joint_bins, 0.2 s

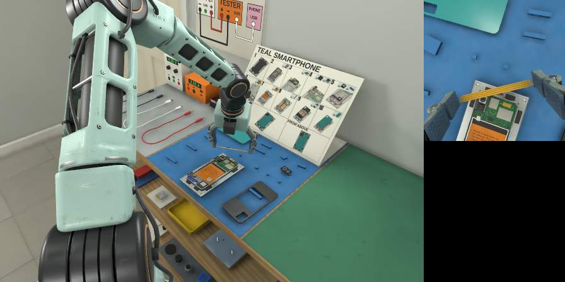R joints -26 50 -43 100 -116 -37 -53, 623 -37 64, 31 3 -95, 1 -100 -3, 109. Torso joints 404. Base. Camera -120 -171 647, 77 21 -60, 26 -96 0

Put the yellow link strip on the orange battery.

140 113 146 145 145 143 75 194 128 128 128 128
